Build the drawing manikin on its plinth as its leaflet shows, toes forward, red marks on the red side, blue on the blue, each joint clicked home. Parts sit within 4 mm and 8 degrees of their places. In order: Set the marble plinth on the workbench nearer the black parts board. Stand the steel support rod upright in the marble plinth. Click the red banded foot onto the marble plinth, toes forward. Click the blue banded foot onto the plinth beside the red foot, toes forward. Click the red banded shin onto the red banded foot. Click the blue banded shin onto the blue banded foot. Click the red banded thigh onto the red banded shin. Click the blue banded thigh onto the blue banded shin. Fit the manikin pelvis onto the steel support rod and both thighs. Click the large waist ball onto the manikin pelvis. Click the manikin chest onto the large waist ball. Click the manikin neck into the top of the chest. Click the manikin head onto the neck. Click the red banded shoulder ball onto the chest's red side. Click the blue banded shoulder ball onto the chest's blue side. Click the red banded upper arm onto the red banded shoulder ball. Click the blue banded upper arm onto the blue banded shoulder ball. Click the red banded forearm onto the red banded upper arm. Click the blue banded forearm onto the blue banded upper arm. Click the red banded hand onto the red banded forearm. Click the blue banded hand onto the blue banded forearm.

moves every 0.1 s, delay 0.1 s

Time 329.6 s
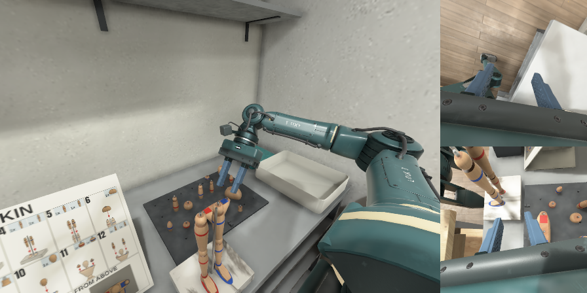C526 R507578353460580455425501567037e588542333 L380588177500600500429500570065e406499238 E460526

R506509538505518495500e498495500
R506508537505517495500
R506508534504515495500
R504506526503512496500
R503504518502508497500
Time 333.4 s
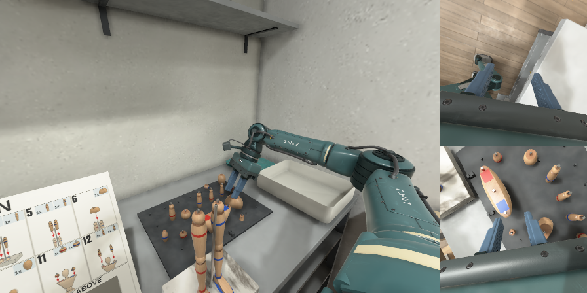C520 R512584380458589484465500594037e585542334 L380590176500600500429500570065e406501237 E460520

R504496518502517494500
R504499518502518494500
R504504517501518493500
R504509515501517493500
R504515514500517493500
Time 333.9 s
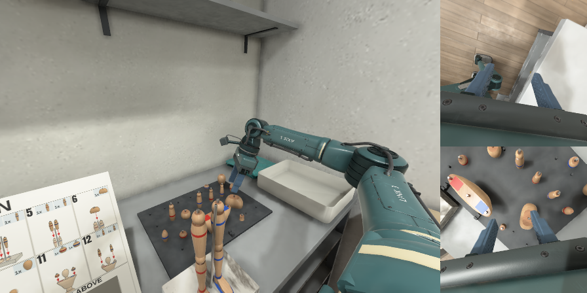C520 R514584390466594498496500600056e583541335 L380590176500600500429500570065e406501237 E460520

R504519513500518493500
R504520512500517494500
R503518510499515495500
R503515508499512495500
R502510506500508496500
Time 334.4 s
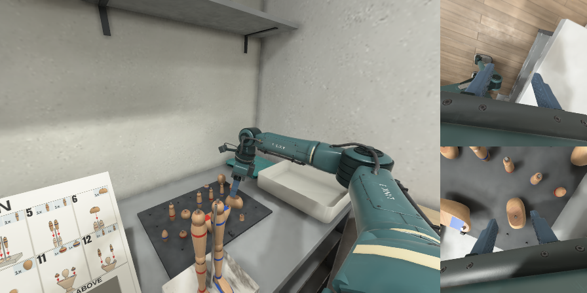C520 R516593396478597506527501596056e579541338 L380590176500600500429500570065e406501237 E460520

R500504503500504499500
R500501501
hold
hold
R499507498
R499514497
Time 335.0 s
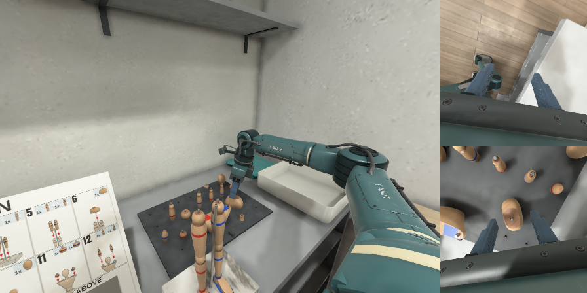C520 R517595398480598507532500595056e577542338 L380590176500600500429500570065e406501237 E460520

R499520497
R499523498
R500522499
R500518500e498502500
R500511500e498499501
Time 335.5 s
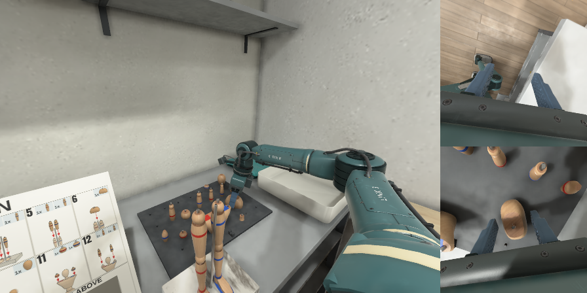C520 R516605396481598507532500595056e578545338 L380590176500600500429500570065e406501237 E460520

R500504500
R500501500
hold
R500500500500500500460
R500500500500500500460
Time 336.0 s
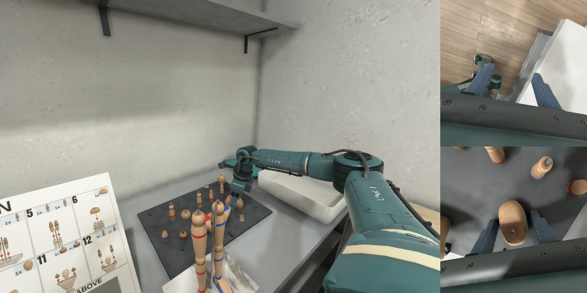C520 R516609396481598507532500595055e577545338 L380590176500600500429500570065e406501237 E460520

R500500500500500500460
R500500500500500500460
R500500500500500500490
R500500500500500500490
R500500500500500500490
R500500500500500500490
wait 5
R500490500
